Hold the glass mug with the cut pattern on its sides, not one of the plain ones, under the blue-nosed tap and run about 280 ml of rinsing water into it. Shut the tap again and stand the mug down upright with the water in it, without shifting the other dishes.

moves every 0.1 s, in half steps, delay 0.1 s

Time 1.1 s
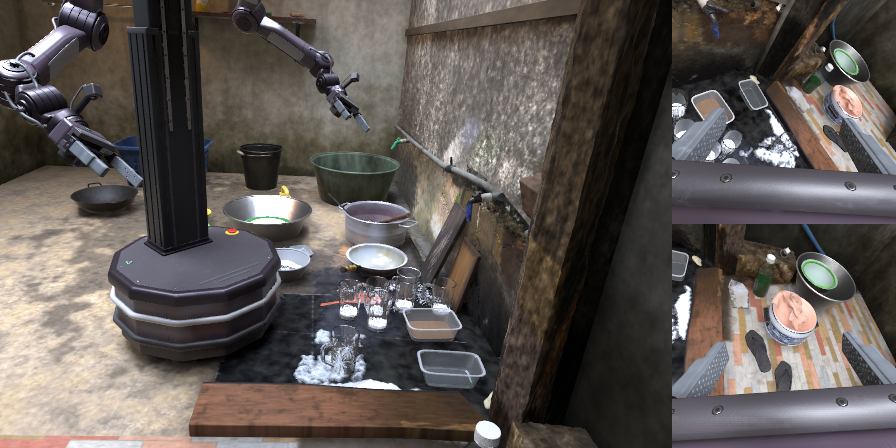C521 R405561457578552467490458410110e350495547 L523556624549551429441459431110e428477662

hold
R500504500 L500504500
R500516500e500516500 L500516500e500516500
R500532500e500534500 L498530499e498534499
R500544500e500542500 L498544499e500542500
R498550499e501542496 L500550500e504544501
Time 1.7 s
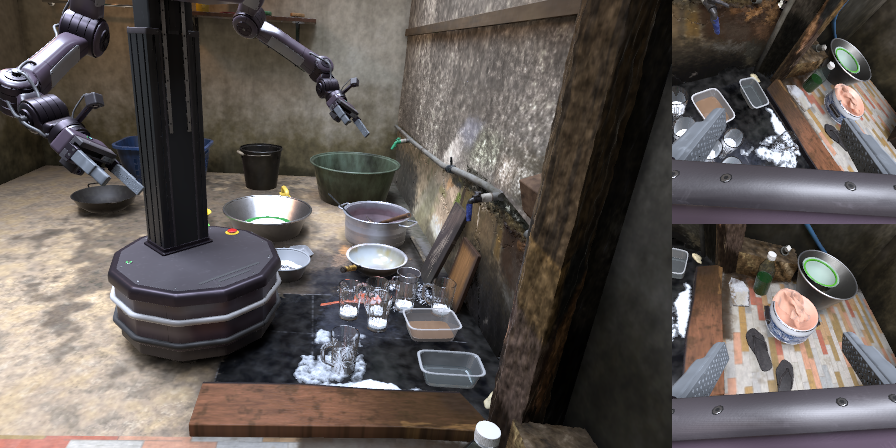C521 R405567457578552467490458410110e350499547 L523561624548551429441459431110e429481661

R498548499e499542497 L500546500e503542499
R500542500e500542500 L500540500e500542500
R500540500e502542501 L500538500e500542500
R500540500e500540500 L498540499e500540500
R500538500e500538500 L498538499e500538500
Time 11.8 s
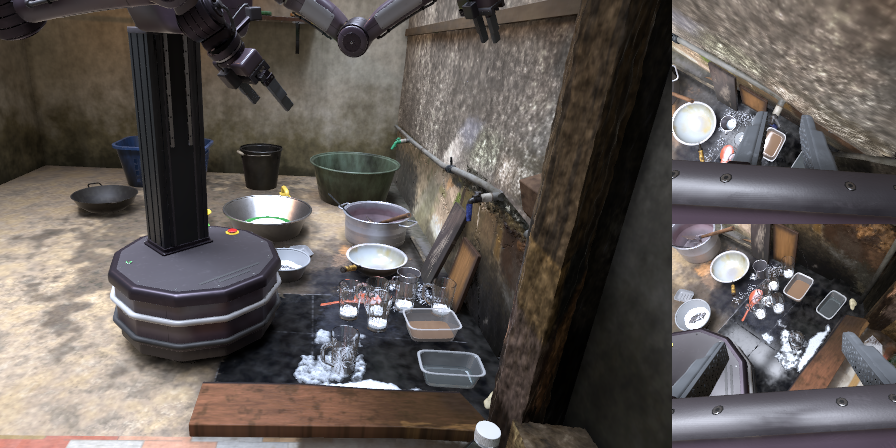C521 R469528497553571547567500426110e359491466 L604489577550582528549500413031e514491606

R498518499e507522500 L497518501e503516499
R497522501e506526499 L499522502e501522498
R499530502e506532499 L497528501e503530499
R499536502e506538499 L497534501e503534499
R498540499e504540501 L497540501e501538498
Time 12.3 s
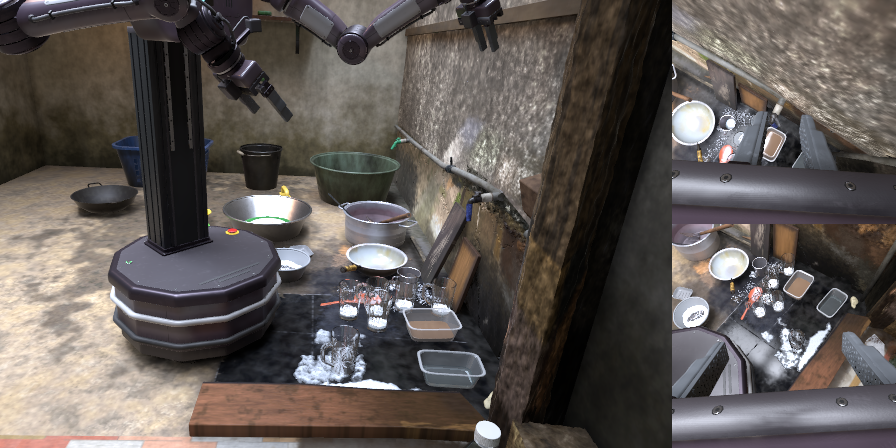C521 R469535497553571547567500426110e359497466 L604495577550582528549500413031e514497607

R497546501e504542501 L497546501e500540500
R497546501e504542501 L497546501e500540500
R497544501e504542501 L497542501e500538500
R499538502e506540499 L497538501e501536498
R499536502e506540499 L499536502e501536498
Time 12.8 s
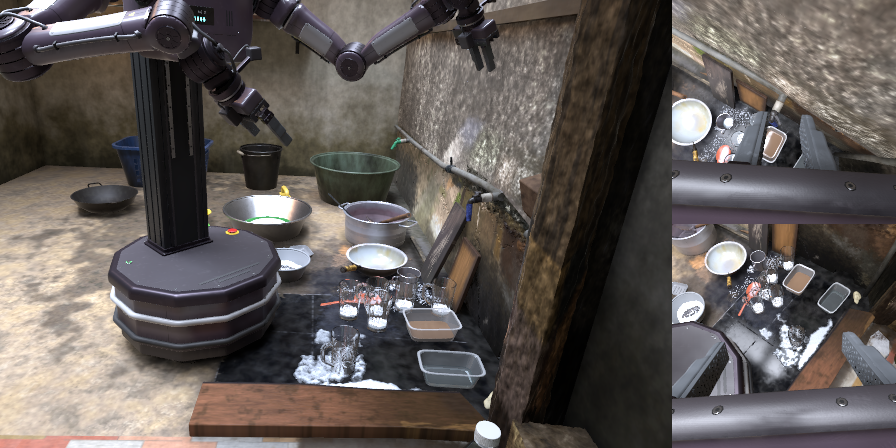C521 R469548497553571547567500426110e359510466 L604509577550582528549500413031e514510607

R497536501e506540499 L499536502e503536499
R497538501e506542499 L497536501e501538498
R497540501e506542499 L497538501e501538498
R500538500e506542499 L498536499e502538497
R500538500e506542499 L497538501e502538497
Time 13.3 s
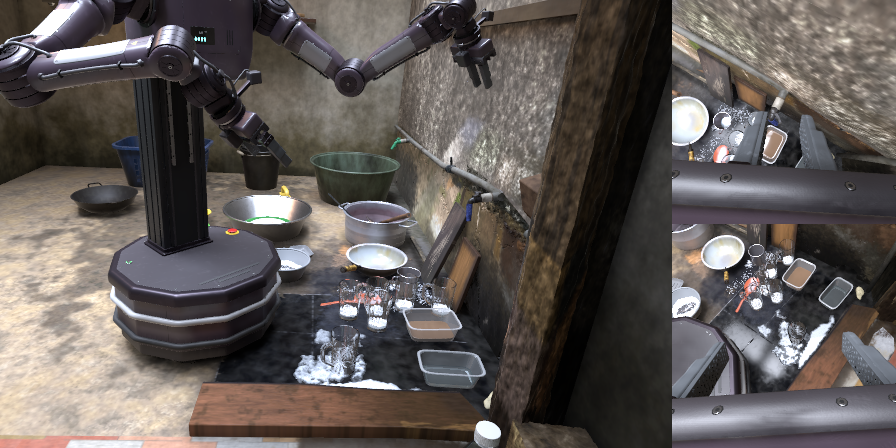C521 R469560497553571547567500426110e359522466 L604520577550582528549500413031e514522607

R497542501e504542501 L497540501e501540498
R497540501e504542501 L497540501e501538498
R497538501e506540499 L499536502e503536499
R497540501e506540499 L499538502e502538501
R497540501e506542499 L497540501e501538498
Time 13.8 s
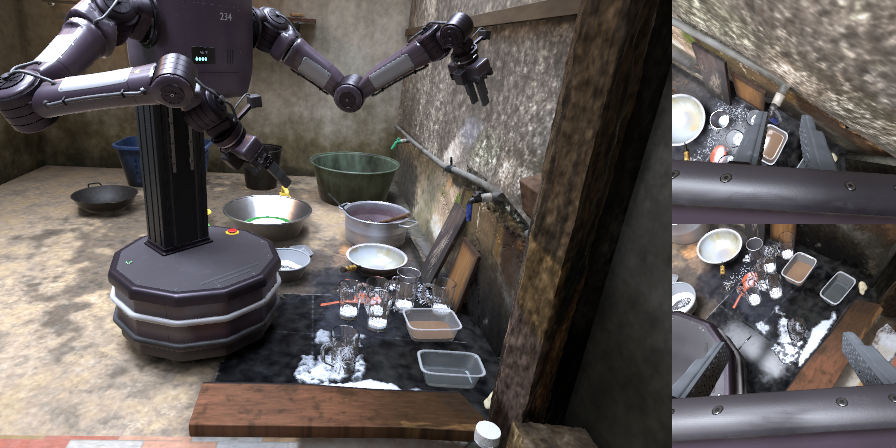C521 R469570497553571547567500426110e359531466 L604530577550582528549500413031e514531607

R500538500e506542499 L497538501e501538498
R500540500e506542499 L497540501e501538498
R499540502e504542501 L497540501e501538498
R497538501e504540501 L498538499e501536498
R497536501e504538498 L499534502e503536499
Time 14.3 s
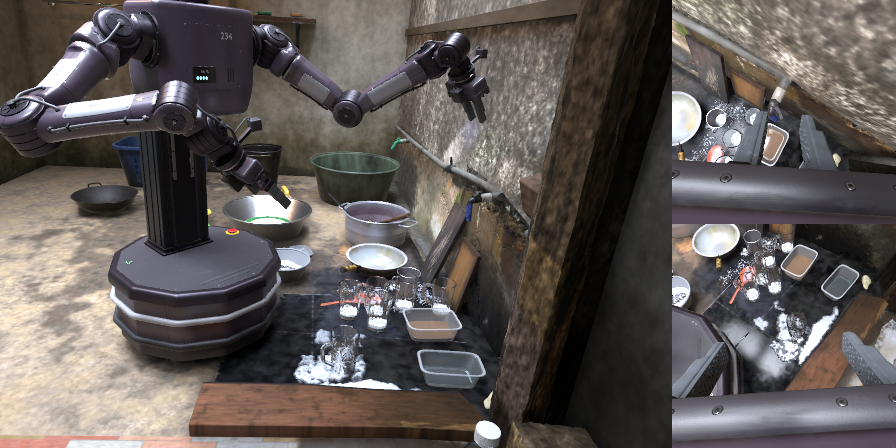C521 R469582497553571547567500426110e359544466 L604543577550582528549500413031e514544607

R497536501e504540498 L499534502e503538499
R499540502e506544499 L497538501e501540498
R500542500e504544501 L497542501e501540498
R498540499e504542501 L498540499e501538498
R498538499e504540501 L498538499e500538500
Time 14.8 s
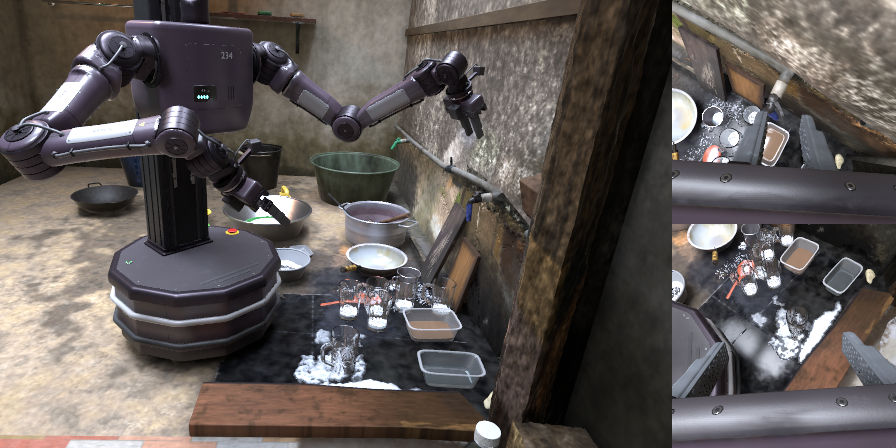C521 R469594497553571547567500426110e359556466 L604554577550582528549500413031e514556607

R499538502e504540498 L499536502e503536499
R499538502e504540498 L499536502e501538498
R497540501e503542499 L497540501e501540498
R497540501e504542501 L497540501e500540500
R500542500e504542501 L497540501e500540500
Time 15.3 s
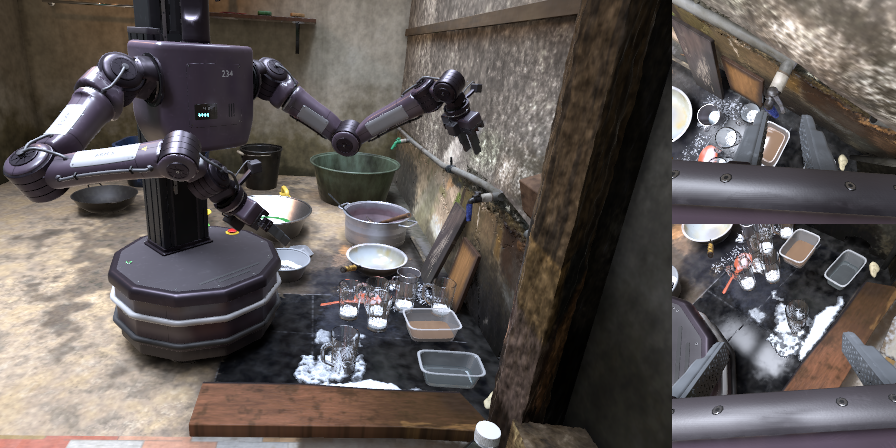C521 R469604497553571547567500426110e359565466 L604564577550582528549500413031e514565607

R500538500e506540499 L499536502e501536498
R497536501e504540498 L500536500e501536498
R497538501e503542499 L498538499e501538498
R500540500e504542501 L497538501e500540500
R500538500e506540499 L497536501e500538500
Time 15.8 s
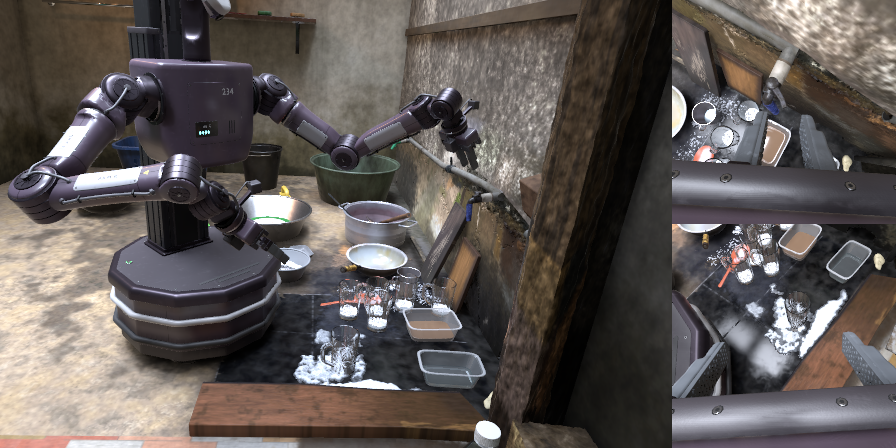C521 R469616497553571547567500426110e359578466 L604577577550582528549500413031e514578607

R499536502e504540498 L499536502e501536498
R497534501e504540498 L500532500e502536497
R498528499e505538496 L498526499e505534496
R498520499e506528499 L497520501e502526497
R499514502e504518501 L499514502e500514500
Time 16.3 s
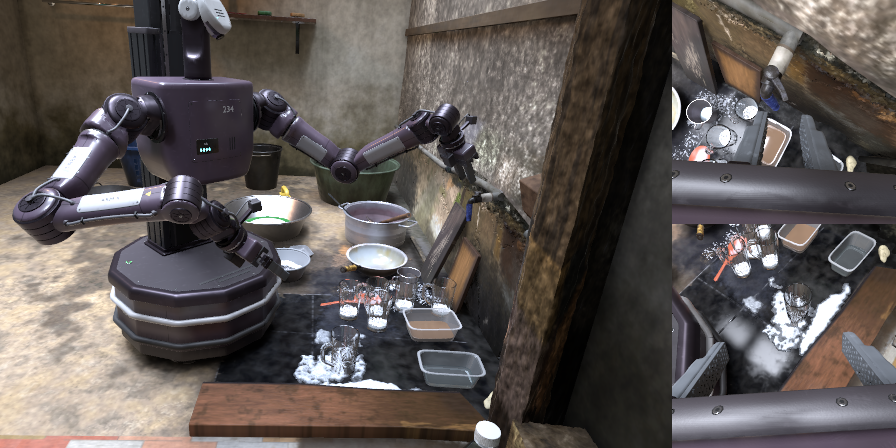C521 R469625496553571547567500426110e360588466 L604586577550582528549500413031e514588606

R499508502e504508501 L499506502e500506500
Le500502500
hold
hold
L505508503501500498500
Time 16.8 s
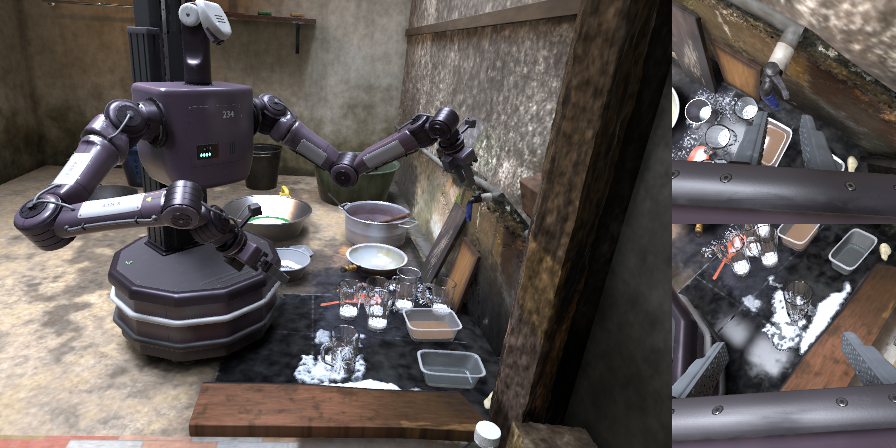C521 R469627497553571547567500426110e360589466 L604587577550582528549500413031e514589606

L513514509502500497500
L526524515505500493500
L534532518504500491500
L531536519503500492500
L523532516502500494500
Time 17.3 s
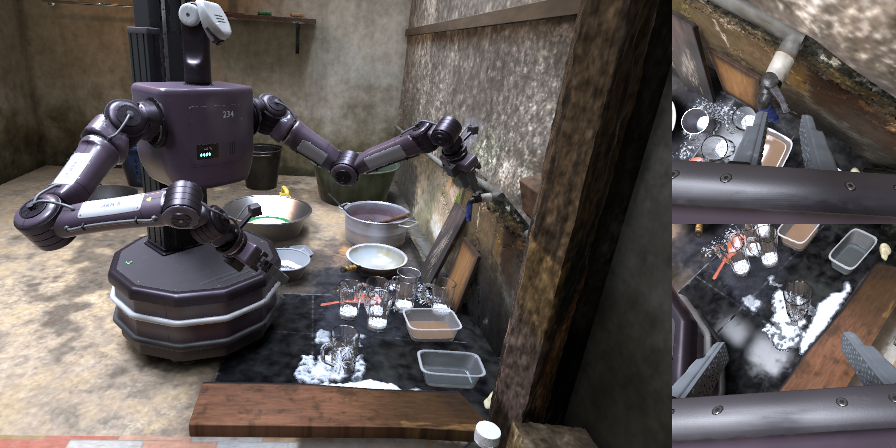C521 R469627497553571547567500426110e359589466 L610593580554579530549500413031e515588611

L514524512
L505516511
L494508513
L483502517
L478498521
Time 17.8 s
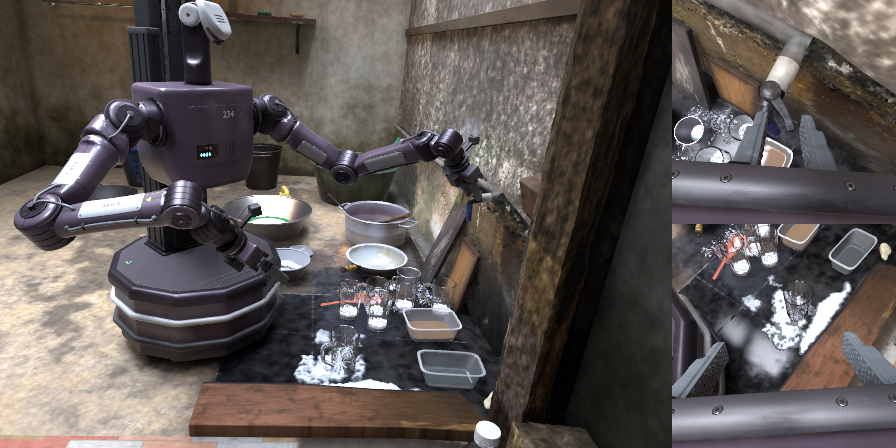C521 R469627497553571547567500426110e359589466 L613599584556577531549500413031e514590615

L475498526
L478498524502500501497
L485498521502498501500
L491498516
hold
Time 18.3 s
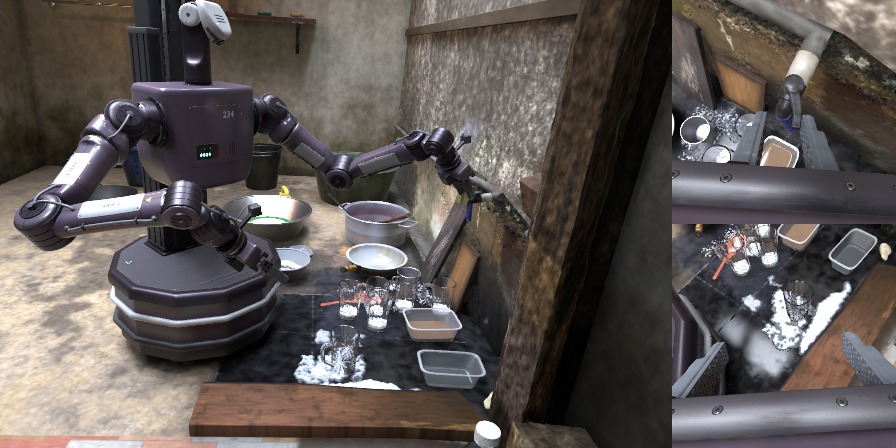C521 R469627497553571547567500426110e359589466 L608599588557577530547499412032e510594617

L498498510
hold
hold
L499498509
hold
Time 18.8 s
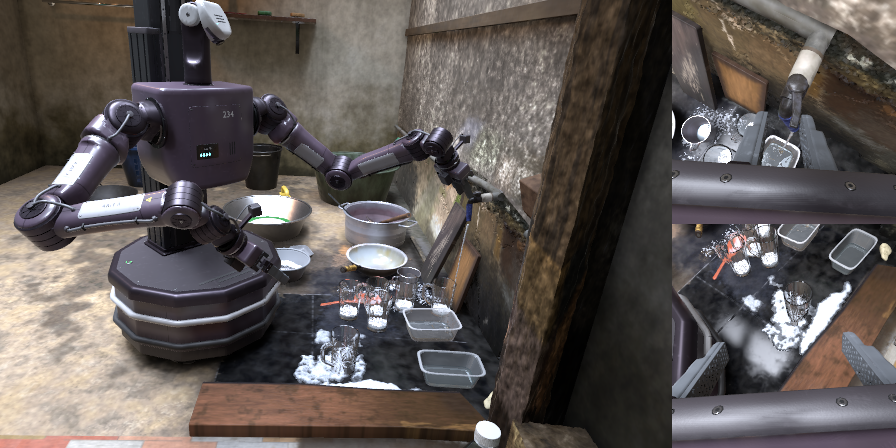C521 R469627497553571547567500426110e360589466 L608599588557577530547499412030e510595618

hold
hold
L501498506
L503496499
L501488491501498498500
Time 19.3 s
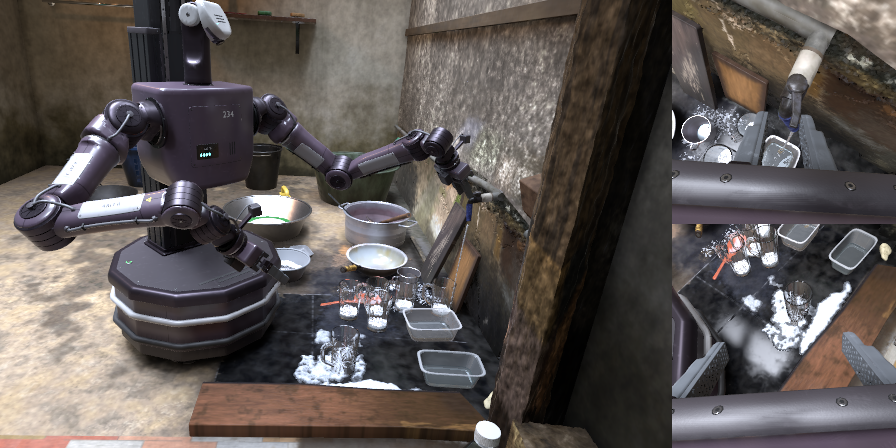C521 R469627497553571547567500426110e360589466 L608599588556577530548500412029e511594617

L495478482502500497500
L479468474502504497500
L463466472502506497500
L445478477503510495500
L432496479503514492500
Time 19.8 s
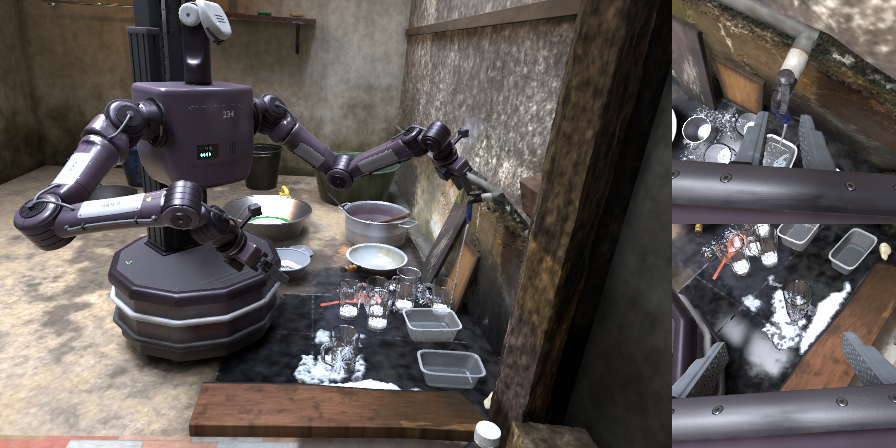C521 R469627496553571547567500426110e359589466 L604594583559575530546500411029e511594616

L422518483503514492500
R502500501500498500500 L418536482503512492503
L417548472502510497500e454534539
L423554464500506500505
R497498501 L426560456
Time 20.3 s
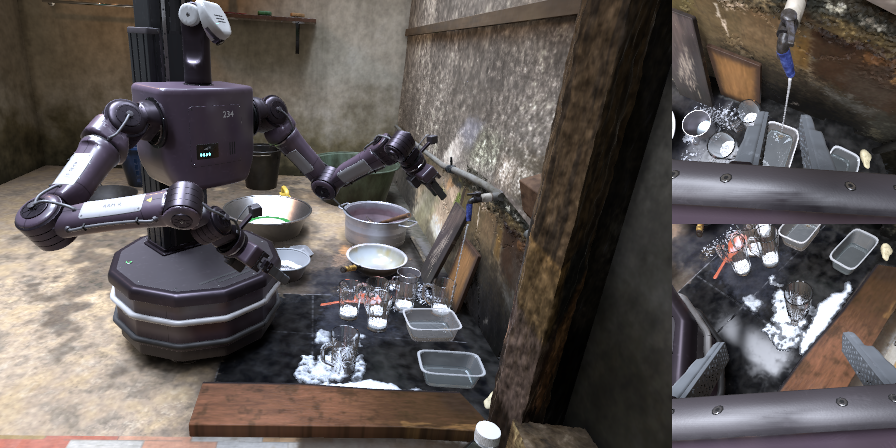C521 R469627497552571548567500426110e360589466 L581601575567570524534500406029e497607625

L429562451499498504507
L430562449
L430562449499498504500
L429564451498498506500
L430564449497498505505
